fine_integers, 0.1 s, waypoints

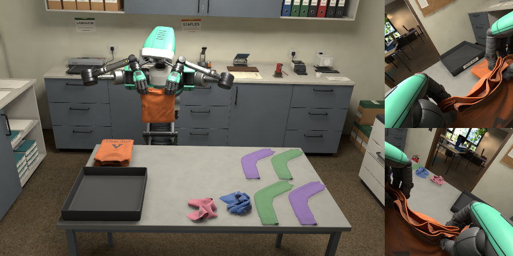R 398 -70 320, 13 26 -96, 97 18 18, 3, tips 16 40 124, 21 58 126, 4 57 125, -13 50 122, -27 52 109. L 399 57 318, 13 -26 -96, -97 17 -17, 2, tips 14 -40 123, 19 -57 125, 4 -56 126, -13 -51 122, -28 -52 109. Base. Camera 2314 111 1012, -90 5 -44, 4 100 3
39796,-7015,32002,-19295,-23608,-4419,285,1603,3955,12368,2068,5779,12589,372,5701,12539,-1274,5002,12181,-2717,5190,10921,39890,5709,31779,19315,-23549,4331,182,1443,-3977,12323,1925,-5720,12492,367,-5598,12563,-1251,-5137,12221,-2802,-5173,10945,0,0,0

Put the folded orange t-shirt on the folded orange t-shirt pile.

39772,-7078,31960,-19288,-23602,-4415,0,1923,6756,11009,1998,3892,11805,483,4860,12147,-1271,5072,12175,-2798,5285,10923,39860,5659,31801,19342,-23628,4509,0,1842,-6689,11015,1994,-4244,11906,449,-4581,12073,-1238,-5051,12183,-2794,-5217,10946,2475,-5555,-28
